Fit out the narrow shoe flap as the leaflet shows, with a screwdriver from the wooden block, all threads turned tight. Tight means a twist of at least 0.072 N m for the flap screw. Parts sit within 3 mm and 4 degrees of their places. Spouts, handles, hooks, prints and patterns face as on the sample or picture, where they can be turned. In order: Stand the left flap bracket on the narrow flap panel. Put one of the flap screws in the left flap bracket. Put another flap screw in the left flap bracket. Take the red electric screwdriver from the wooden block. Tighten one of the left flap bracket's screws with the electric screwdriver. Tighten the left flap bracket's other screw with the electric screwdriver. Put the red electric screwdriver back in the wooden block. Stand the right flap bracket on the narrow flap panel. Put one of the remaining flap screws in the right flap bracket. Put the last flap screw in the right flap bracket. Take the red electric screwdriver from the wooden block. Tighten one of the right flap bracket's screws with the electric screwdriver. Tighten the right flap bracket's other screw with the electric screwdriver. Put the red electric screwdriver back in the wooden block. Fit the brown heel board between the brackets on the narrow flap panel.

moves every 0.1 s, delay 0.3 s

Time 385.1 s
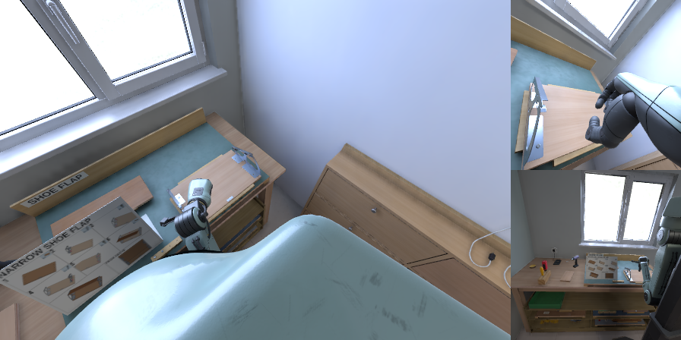C555 R441681337499596527486473595009t522534628i524573629m508552588r487548579e498664229 E448555

R466517464499485489500t500502500i500501500m500501500r500500499
R467520465499485489500i499503501m500500501
R468523466499485489500r500500502
R469526466499485489500t500499501
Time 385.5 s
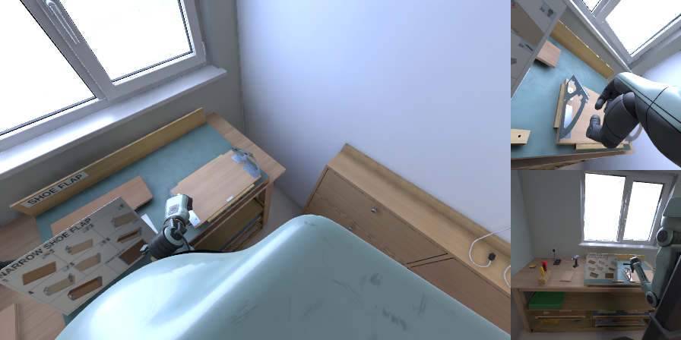C555 R426686321511596527461479590001t523540627i525569628m508552588r487549578e501664231 E448555

R469529466500485489500
R468532467500485489500
R468533468500486490500
R470532471500487491500
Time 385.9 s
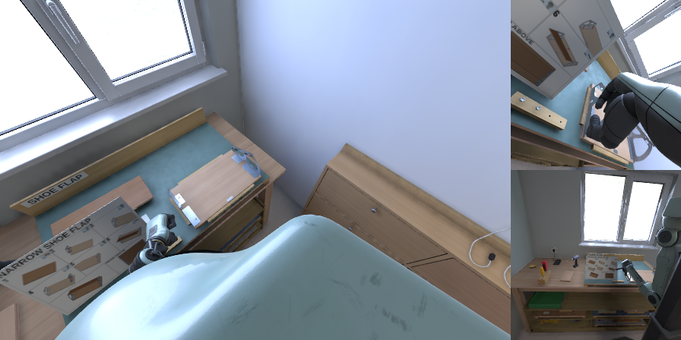C555 R413697306521592532439487578007t522538629i524574630m508552590r487549580e501665235 E448555

R473529475500488492500
R480522482500492494500
R486515488500495496500
R493508494499497498500
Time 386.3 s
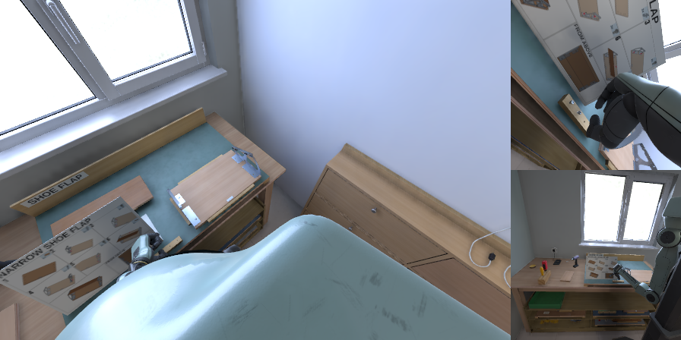C555 R401710294529588538424497565006t522538629i524574630m508552590r487549580e494665239 E448555

hold
hold
hold
R500500500500500500500
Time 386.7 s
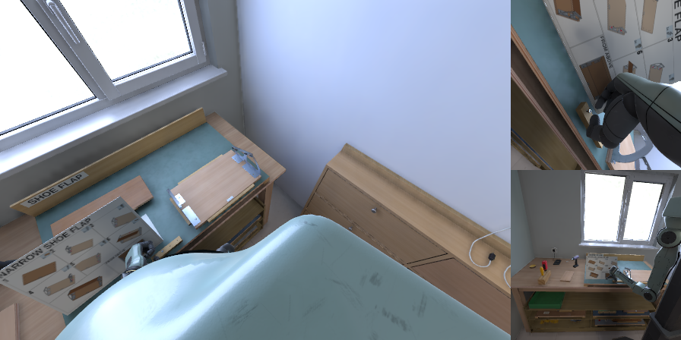C555 R397714291530586540421500561006t522538629i524574630m508552590r487549580e491665239 E448555

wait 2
R498503499
R496506498
R497507498
R498507498
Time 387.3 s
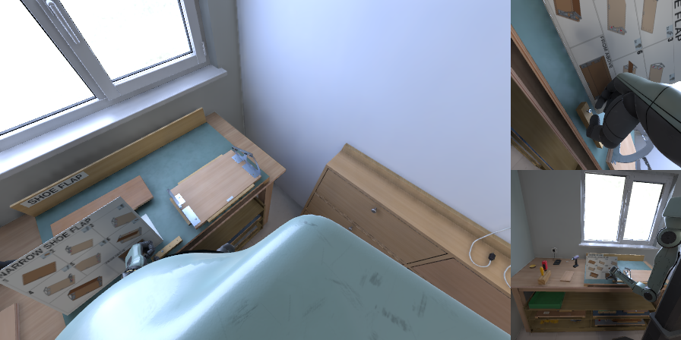C555 R397714291530587540421500561006t522538629i524574630m508552590r487549580e491665239 E448555

hold
hold
R500500500
hold
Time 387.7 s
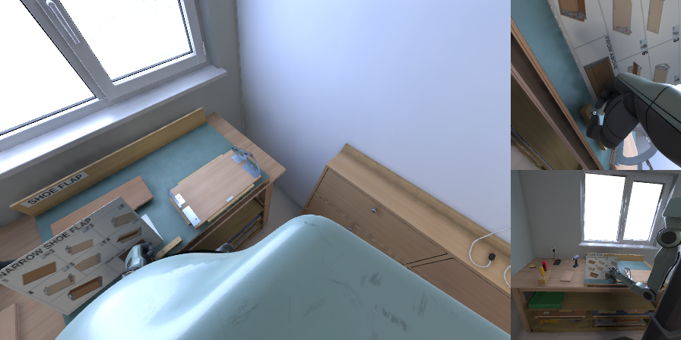C555 R396717290531587540421500561006t522538629i524574630m508552590r487549580e490665240 E448555

hold
hold
R500500499
R500500498
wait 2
